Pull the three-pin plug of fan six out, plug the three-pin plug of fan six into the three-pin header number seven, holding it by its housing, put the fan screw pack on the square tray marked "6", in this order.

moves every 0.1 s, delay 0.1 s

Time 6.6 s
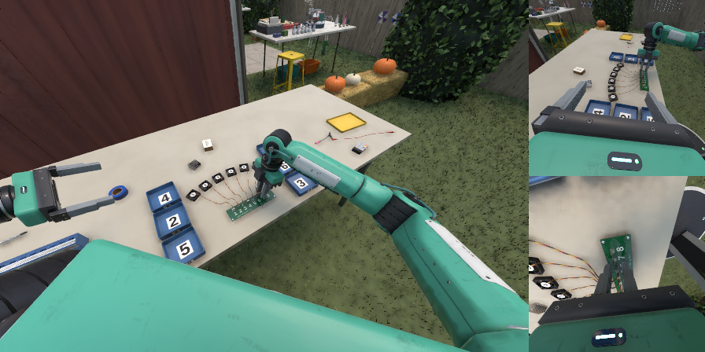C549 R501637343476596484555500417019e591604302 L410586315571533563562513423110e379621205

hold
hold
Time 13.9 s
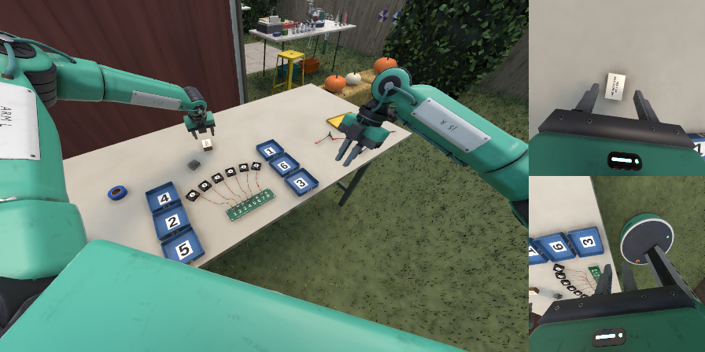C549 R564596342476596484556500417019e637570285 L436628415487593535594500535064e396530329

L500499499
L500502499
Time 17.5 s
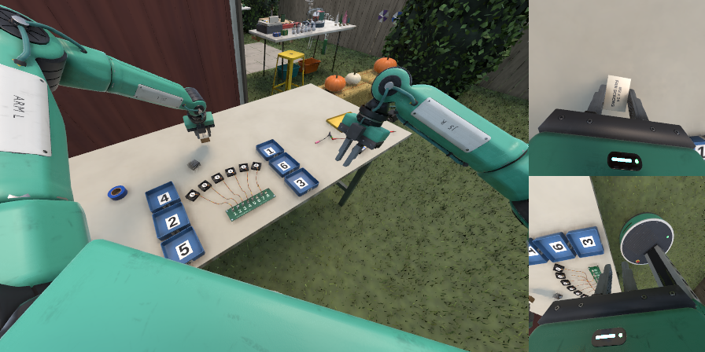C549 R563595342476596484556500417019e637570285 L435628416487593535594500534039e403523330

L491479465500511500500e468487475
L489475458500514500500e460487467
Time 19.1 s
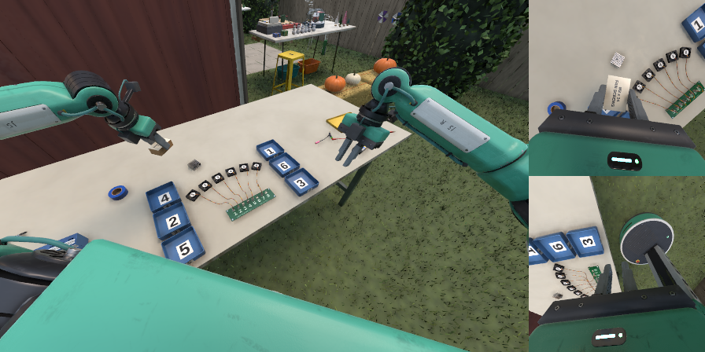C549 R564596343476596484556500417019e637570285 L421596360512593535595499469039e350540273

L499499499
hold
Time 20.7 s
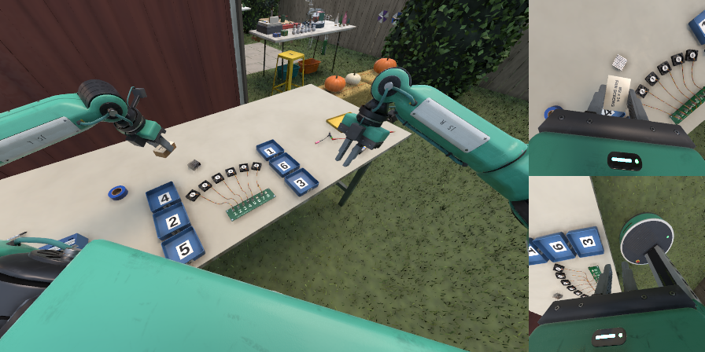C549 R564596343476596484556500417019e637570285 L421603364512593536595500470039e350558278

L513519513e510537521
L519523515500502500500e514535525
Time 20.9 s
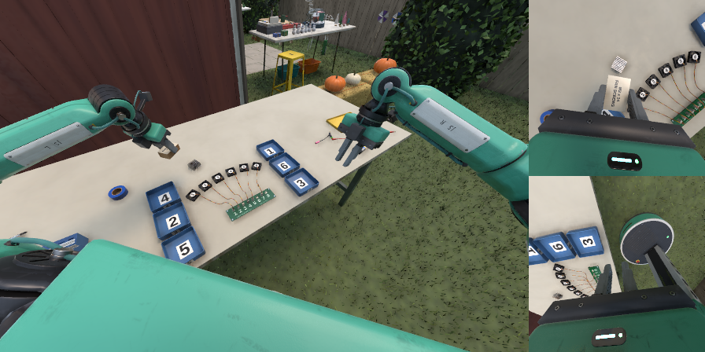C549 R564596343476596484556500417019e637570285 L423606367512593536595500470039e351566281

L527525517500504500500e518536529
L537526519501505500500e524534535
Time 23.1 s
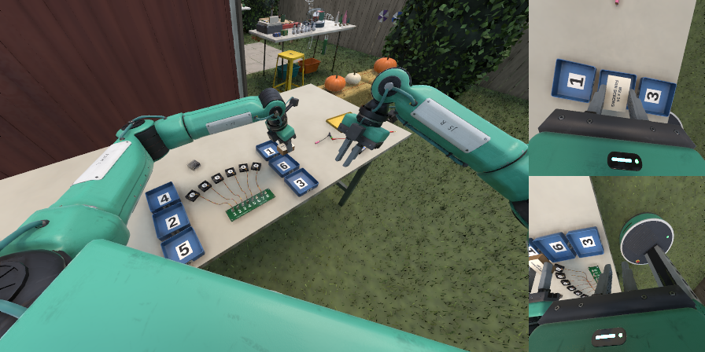C549 R563596342476596484556500417019e637570285 L528618384531593520555500416039e422578343

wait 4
L499499499
hold
L499499499
hold
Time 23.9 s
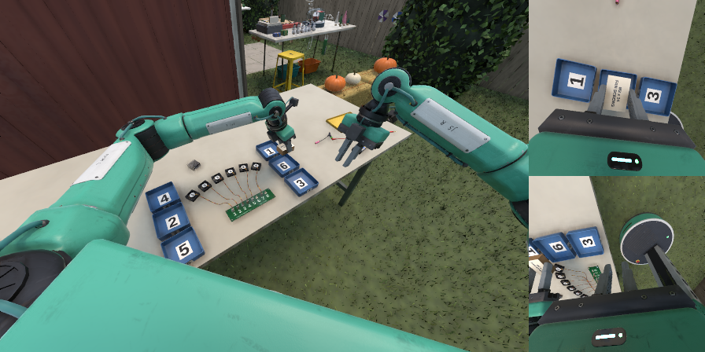C549 R563596342476596484556500417019e637570285 L527618384531593520555500416039e422578343

hold
L500510498
L500522497500499500500
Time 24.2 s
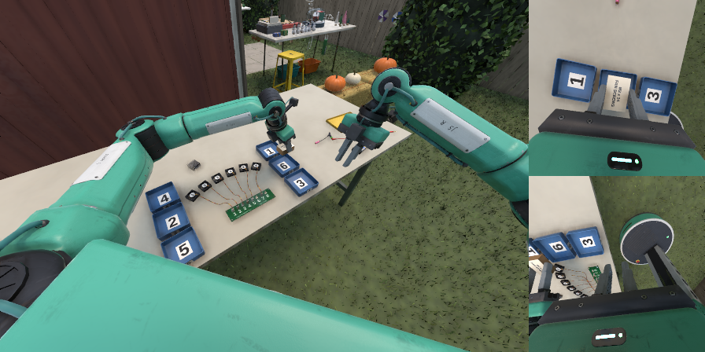C549 R563596342476596484556500417019e637570285 L527618384531593520555500416039e422578343

L500531496
L500532496500499500500
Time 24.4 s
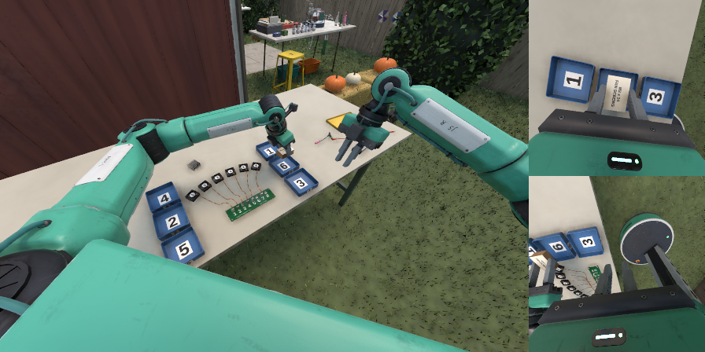C549 R563596342476596484556500417019e637570285 L527624383531593520555500417039e422580342

L500532497501499500500
L500529497
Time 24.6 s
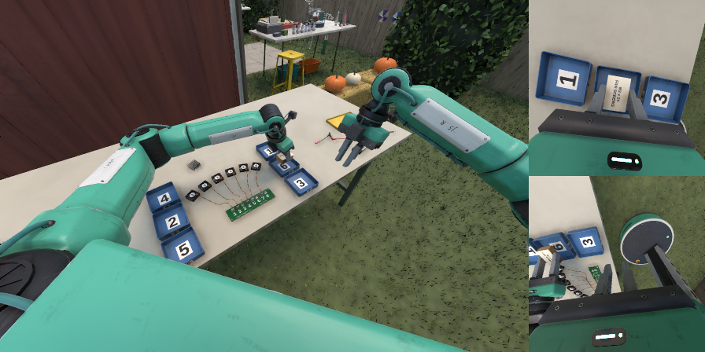C549 R563596342476596484556500417019e637570285 L528631383531593520556500417039e422583342

L499522498
L499515499
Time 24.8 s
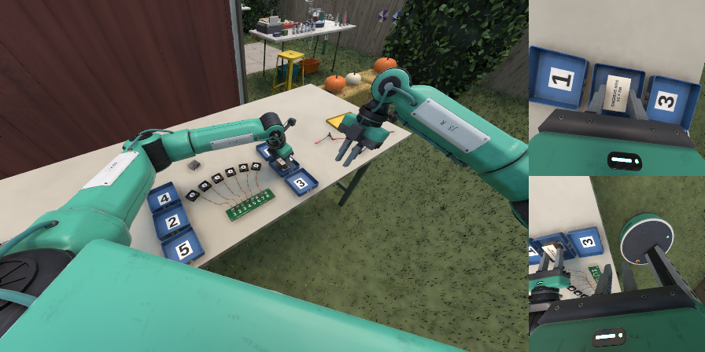C549 R563596342476596484556500417019e637570285 L528637382531593521556500417039e422586341

L499507500
hold
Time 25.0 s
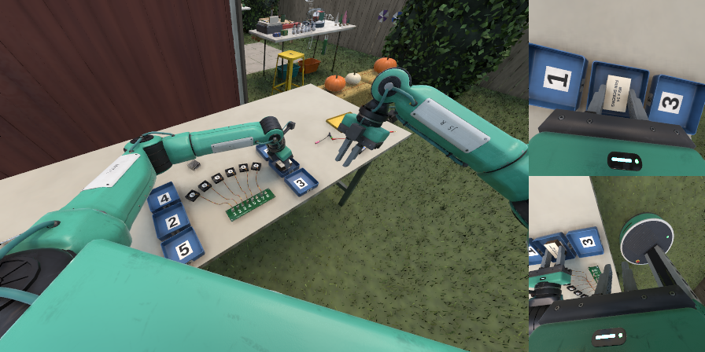C549 R563596342476596484556500417019e637570285 L528640383531593521556500417039e422588340

hold
hold
L499501498499499501511
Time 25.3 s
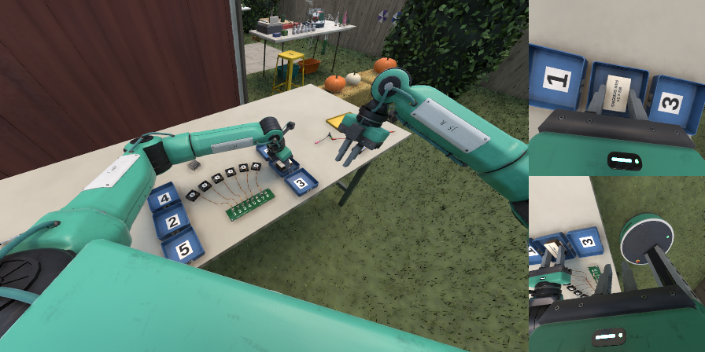C549 R563596342476596484556500417019e637570285 L528640383532592522556500417039e422588340

hold
L500501499
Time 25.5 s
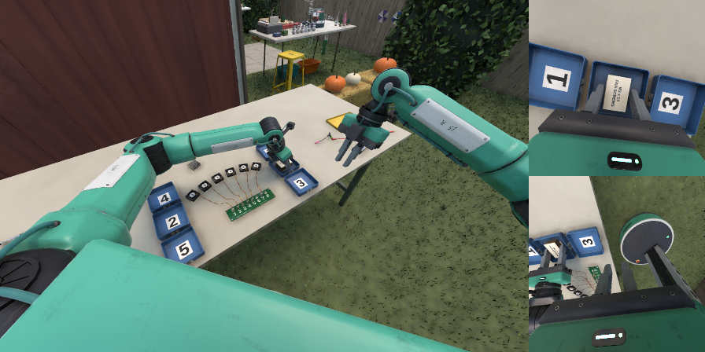C549 R563596342476596484556500417019e637570285 L527640382531593521557500418050e422588340

L500499499
L500491499
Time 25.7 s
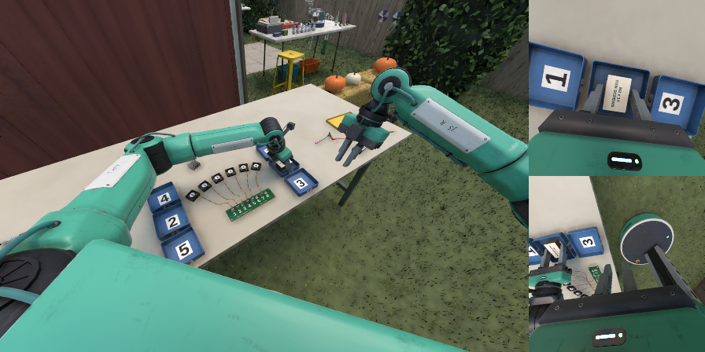C549 R563596342476596484556500417019e637570285 L528641382531593521557500418050e422589340

L499479498
L497466498500500500508
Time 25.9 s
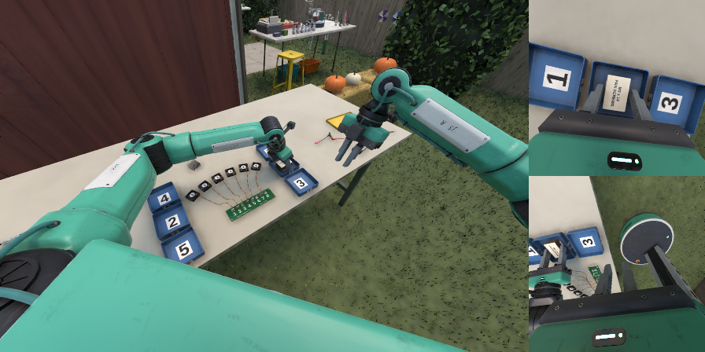C549 R563596342476596484556500417019e637570285 L528638382531593521557500418050e422588340

L495458496
L493453494500500499519
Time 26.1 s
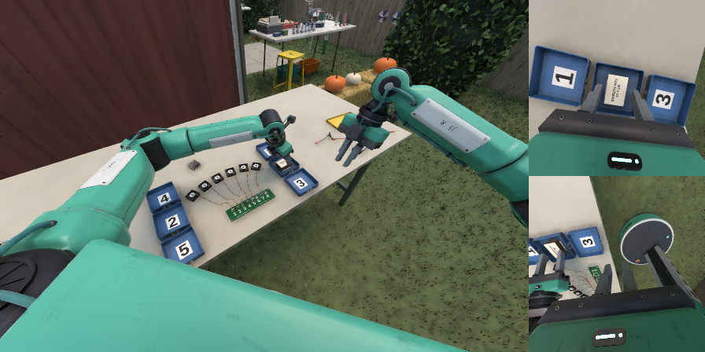C549 R563596342475596484556500417019e637570285 L527631382531593521557500418058e422585341

L490451491
L489455492500500500507
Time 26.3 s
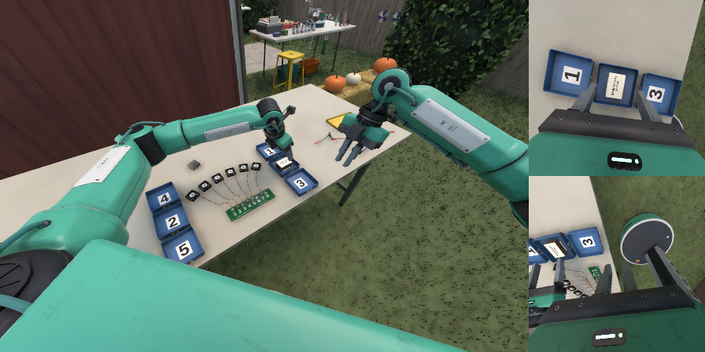C549 R563596342475596484556500417019e637570285 L525621381531593521557500418073e420581342

L492466493
L495479496
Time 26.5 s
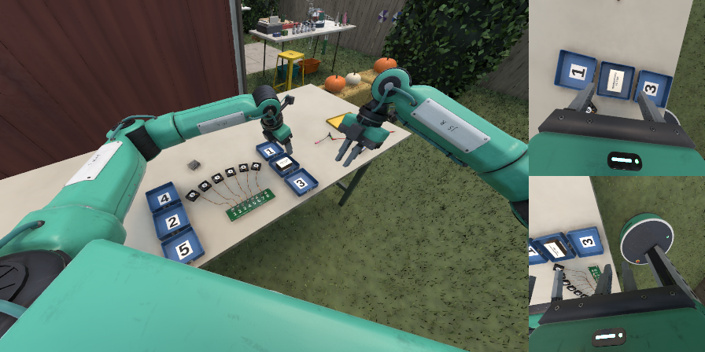C549 R563596342476596484556500417019e637570285 L523613379531593521557500418080e418577342

L498491498
L499497499
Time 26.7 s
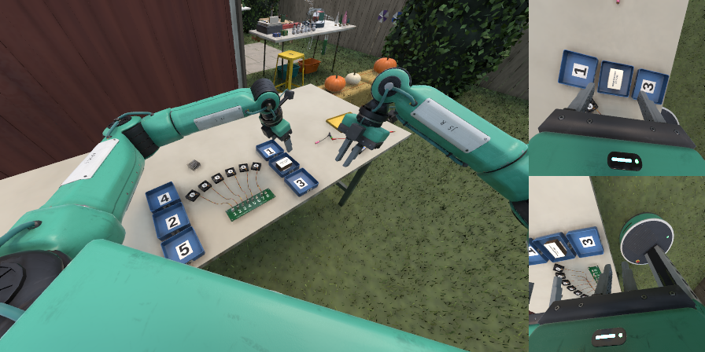C549 R563596342475596484556500417019e637570285 L522609379531593521557500418080e417575342

hold
hold
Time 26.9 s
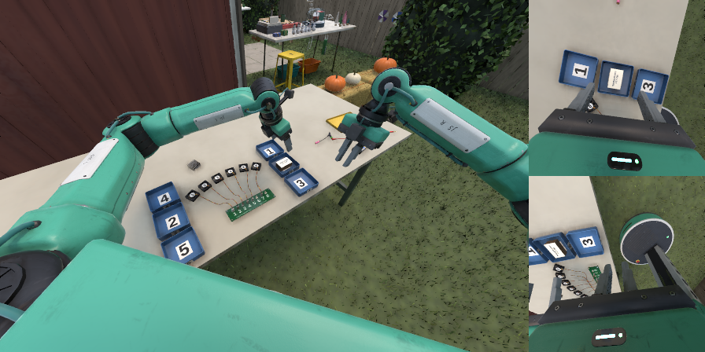C549 R563596342476596484556500417019e637570285 L522609379531593521557500418080e417575342

hold
hold
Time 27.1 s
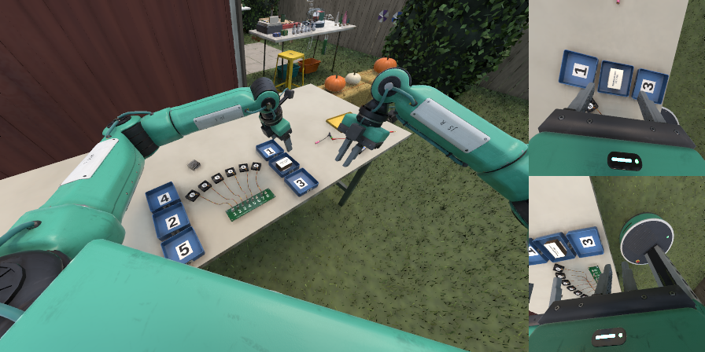C549 R563596342476596484556500417019e637570285 L522609379531593521557500418080e417575342

hold
hold
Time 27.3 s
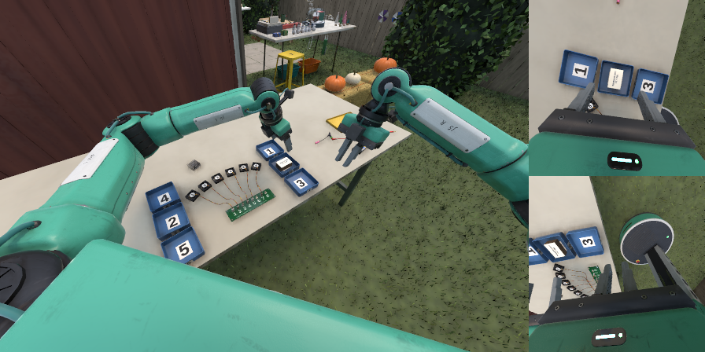C549 R563596342476596484556500417019e637570285 L522609379531593521557500418080e417575342

hold
hold
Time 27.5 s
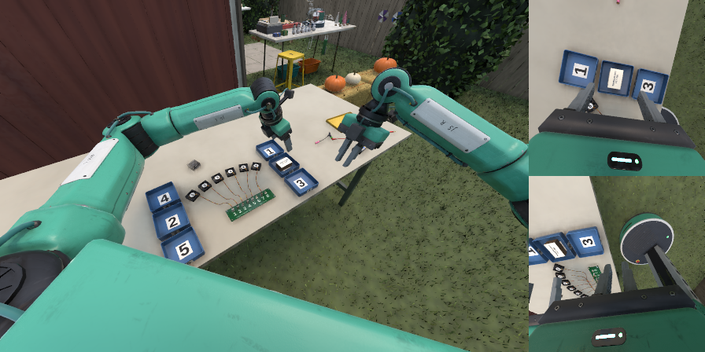C549 R563596342476596484556500417019e637570285 L522609379531593521557500418080e417575342

done
